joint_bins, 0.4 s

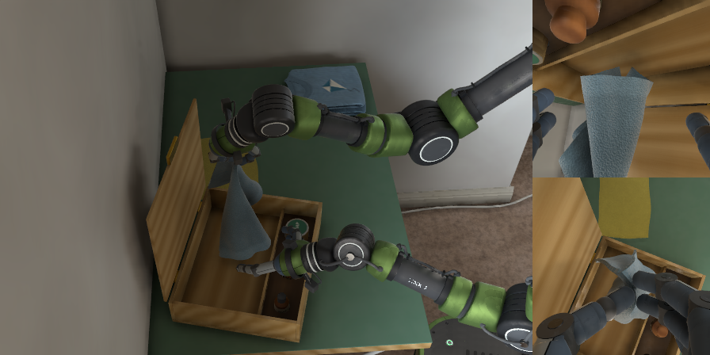R joints -26 48 72 -19 -79 165, 743 -10 312, 17 -41 -90, -89 -45 3, 0, tips 0 3 140, 12 18 146, -12 20 146. L joints -13 2 100 -29 -44 -84, 653 78 128, 64 -49 -60, 61 79 0, 118, tips 0 68 145, 12 -67 147, -12 -67 147. Torso joints 620. Base. Camera 469 928 1349, 14 -65 -75, -98 -19 -1

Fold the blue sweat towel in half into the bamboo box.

128 128 128 128 128 128 0 128 128 128 128 128 128 128 128 128 128 130 124 131 131 125 239 128 128 128 128 128 128 128 128 128 128 128 128 128
